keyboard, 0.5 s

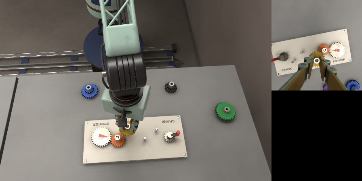R -25 785 305, -1 100 0, -96 -1 26, 21. Base. Camera 900, 0 87 49, 100 -1 0

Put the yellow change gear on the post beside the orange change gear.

> a1 f7 x21
